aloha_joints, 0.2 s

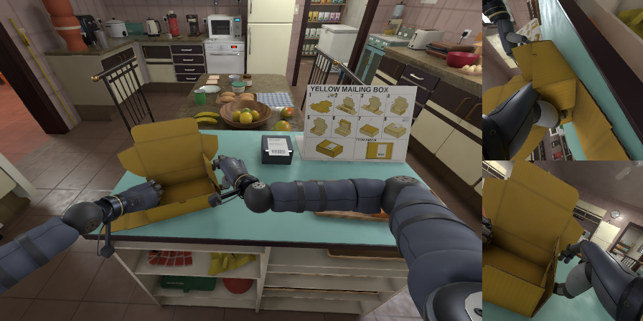R joints 61 46 -83 115 -8 -59 97, 600 -111 74, 57 23 -79, 82 -2 58, 49, tips 16 14 124, 25 76 125, 6 79 125, -10 40 66, -22 39 59. L joints 58 45 -75 95 63 -20 -62, 637 112 21, 82 -6 -57, 7 100 -1, 0, tips 12 -43 122, 16 -55 125, 4 -54 125, -12 -53 121, -28 -51 109. Torso joints 654. Base. Head -19 40. Camera 127 -28 536, 73 -25 -64, -32 -95 0
[1.004, 0.793, -1.312, 1.666, 1.100, -0.354, -1.084, 0.00, 0.012, -0.043, 0.122, 0.016, -0.055, 0.125, 0.004, -0.054, 0.125, -0.012, -0.053, 0.121, -0.028, -0.051, 0.109, 1.058, 0.803, -1.457, 2.016, -0.139, -1.033, 1.696, 0.51, 0.016, 0.014, 0.124, 0.025, 0.076, 0.125, 0.006, 0.079, 0.125, -0.010, 0.040, 0.066, -0.022, 0.039, 0.059, 0.654, 0.000, 0.000, 0.000, -0.326, 0.696]

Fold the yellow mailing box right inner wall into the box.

[0.981, 0.782, -1.323, 1.639, 1.081, -0.315, -1.105, 0.00, 0.018, -0.068, 0.109, 0.019, -0.038, 0.118, 0.005, -0.047, 0.121, -0.012, -0.052, 0.120, -0.028, -0.051, 0.109, 1.152, 0.769, -1.520, 1.997, -0.055, -1.011, 1.526, 0.50, 0.015, 0.014, 0.124, 0.025, 0.075, 0.125, 0.006, 0.079, 0.125, -0.010, 0.040, 0.066, -0.021, 0.039, 0.059, 0.653, 0.000, 0.000, 0.000, -0.326, 0.696]
